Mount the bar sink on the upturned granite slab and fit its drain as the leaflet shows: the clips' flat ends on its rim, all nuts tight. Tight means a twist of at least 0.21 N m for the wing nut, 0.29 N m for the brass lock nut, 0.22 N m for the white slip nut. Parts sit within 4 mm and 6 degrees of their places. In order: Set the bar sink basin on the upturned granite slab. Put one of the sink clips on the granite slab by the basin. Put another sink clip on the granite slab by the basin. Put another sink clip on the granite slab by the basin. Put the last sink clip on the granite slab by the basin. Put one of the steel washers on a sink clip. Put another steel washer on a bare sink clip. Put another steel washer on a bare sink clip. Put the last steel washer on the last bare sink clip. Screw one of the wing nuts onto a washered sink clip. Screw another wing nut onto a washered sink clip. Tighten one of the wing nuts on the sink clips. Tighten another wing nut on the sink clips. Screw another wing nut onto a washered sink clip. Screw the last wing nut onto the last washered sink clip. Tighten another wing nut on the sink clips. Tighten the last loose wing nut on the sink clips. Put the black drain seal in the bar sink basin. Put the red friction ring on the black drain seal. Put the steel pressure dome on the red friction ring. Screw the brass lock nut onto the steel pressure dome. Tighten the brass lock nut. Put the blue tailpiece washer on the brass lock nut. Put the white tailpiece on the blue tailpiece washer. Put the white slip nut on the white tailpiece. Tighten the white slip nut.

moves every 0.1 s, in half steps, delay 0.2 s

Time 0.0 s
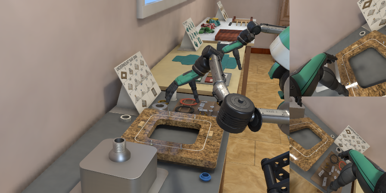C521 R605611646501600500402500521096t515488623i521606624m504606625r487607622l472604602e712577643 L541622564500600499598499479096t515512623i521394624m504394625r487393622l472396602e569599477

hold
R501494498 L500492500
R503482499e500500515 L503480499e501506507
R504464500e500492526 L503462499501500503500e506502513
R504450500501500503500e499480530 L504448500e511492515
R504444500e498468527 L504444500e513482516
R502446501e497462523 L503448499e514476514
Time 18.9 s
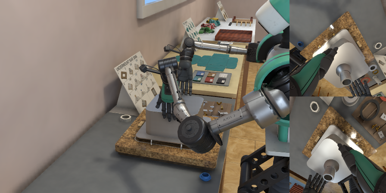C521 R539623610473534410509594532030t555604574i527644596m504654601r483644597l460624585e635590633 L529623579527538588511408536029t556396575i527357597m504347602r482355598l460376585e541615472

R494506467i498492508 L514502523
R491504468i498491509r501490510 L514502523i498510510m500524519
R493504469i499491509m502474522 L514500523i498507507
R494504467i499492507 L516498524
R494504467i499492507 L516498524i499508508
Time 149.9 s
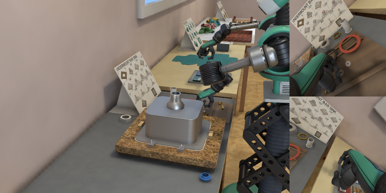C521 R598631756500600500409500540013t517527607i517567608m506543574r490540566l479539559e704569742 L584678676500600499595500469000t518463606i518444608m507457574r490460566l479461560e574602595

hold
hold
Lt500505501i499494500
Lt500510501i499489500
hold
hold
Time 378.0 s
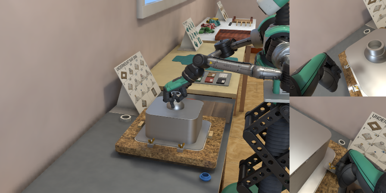C521 R535666640494597476403500523000t521544580i517551625m506544575r490540566l477539560e615603712 L530626556500600500597500477000t522456581i517452625m506457575r490460566l478462560e622577499

hold
Ri501494498
R504500500
R512500496i500497499
R515498495
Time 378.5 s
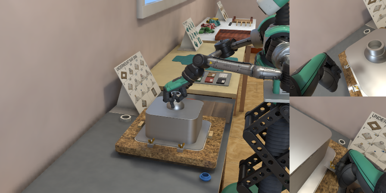C521 R536666640494597476403500523000t521544580i517548624m506544575r490540566l477539560e615603712 L530626556500600500597500477000t522456581i517452625m506457575r490460566l478462560e622577499

hold
hold
hold
R499500491i500499500
R500500485
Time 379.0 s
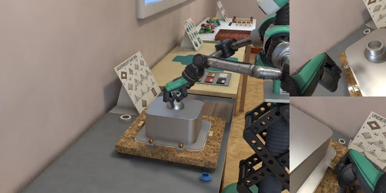C521 R538666640494597476403500523000t521544580i517547624m506544575r490540566l477539560e616603713 L530626556500600500597500477000t522456581i517452625m506457575r490460566l478462560e622577499

Ri499500500
R499498493
hold
Ri499502500
hold
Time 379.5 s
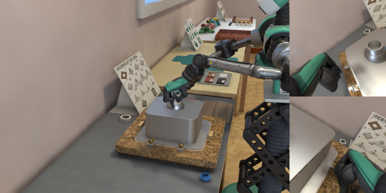C521 R538666638494597476403500522000t521544580i518546624m506544575r490540566l477539560e615604712 L530626556500600500597500477000t522456581i517452625m506457575r490460566l478462560e622577499

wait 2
R500492500i499503501
R500482500
R500472500i499503501
R500468500i499503501e493482506
R489468506
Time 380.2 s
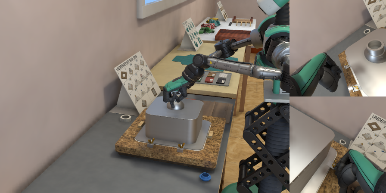C521 R538663638494597476403500522000t521544580i517547624m506544575r490540566l477539560e615603712 L530626556500600500597500477000t522456581i517452625m506457575r490460566l478462560e622577499

R472472517i500501500
R468478520i500499500
R482488512
R496496505
hold
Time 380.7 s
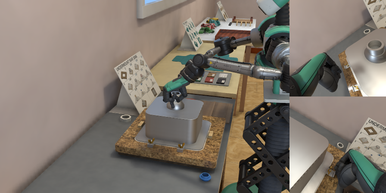C521 R533657641494597476403500522000t521544580i517548625m506544575r490540566l477539560e613599713 L530626556500600500597500477000t522456581i517452625m506457575r490460566l478462560e622577499

R500500500
R500502496
R500508472
R501516449
R503528454
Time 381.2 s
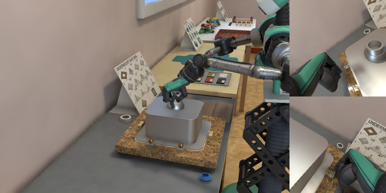C521 R533658639494597476403500523000t521544580i517548625m506544575r490540566l477539560e613600712 L530626556500600500597500477000t522456581i517452625m506457575r490460566l478462560e622577499

R501534481e494510478
R503534499
R503524503
R499516504
R486504507
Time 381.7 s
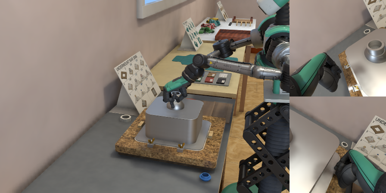C521 R533665633495597476403500522000t521544580i517548625m506544575r490540566l477539560e612603706 L530626556500600500597500477000t522456581i517452625m506457575r490460566l478462560e622577499

R483500510i500499500
R488498514i500499500
R493498517i500499500
R498498521i500501500
R502500522
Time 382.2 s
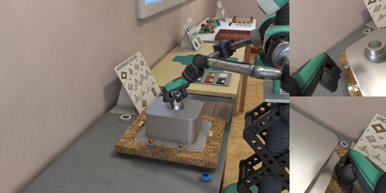C521 R531666635495597476402500522000t521544580i517546624m506544575r490540566l477539560e612603707 L530626556500600500597500477000t522456581i517452625m506457575r490460566l478462560e622577499

R507500520
R509500515
R509500510i499503501
Ri499502501
Ri499503501
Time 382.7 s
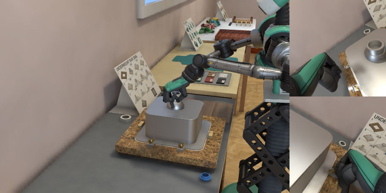C521 R532666639494597476403500522000t521544580i517547624m506544575r490540566l477539560e613603710 L530626556500600500597500477000t522456581i517452625m506457575r490460566l478462560e622577499

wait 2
Ri500499500
R506500502i500498499
R511500504i500497499
R512500507i500498499
R509500506
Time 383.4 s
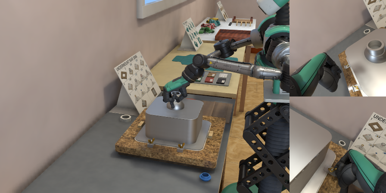C521 R533666640494597476403500522000t521544580i517551625m506544575r490540566l477539560e614603711 L530626556500600500597500477000t522456581i517452625m506457575r490460566l478462560e622577499

Ri500498500
Ri500497499
Ri501496499
R503498499i501494498
R508498497
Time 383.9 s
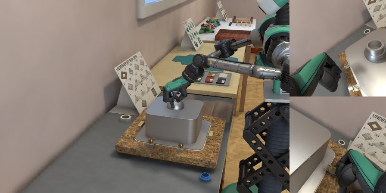C521 R534666641494597476403500523000t521544580i517549625m506544575r490540566l477539560e615603711 L530626556500600500597500477000t522456581i517452625m506457575r490460566l478462560e622577499

R514498497i501495498
R512498496
Ri501494498
hold
hold
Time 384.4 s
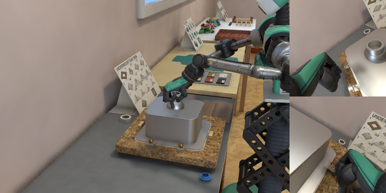C521 R535666640494597476403500523000t521544580i517549625m506544575r490540566l477539560e615603712 L530626556500600500597500477000t522456581i517452625m506457575r490460566l478462560e622577499

hold
hold
hold
R508500497
R513500494
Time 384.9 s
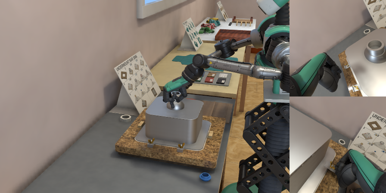C521 R535666640494597476403500522000t521544580i517548625m506544575r490540566l477539560e615603712 L530626556500600500597500477000t522456581i517452625m506457575r490460566l478462560e622577499

R512500496
hold
hold
R501498498
hold
R502498494i500498499
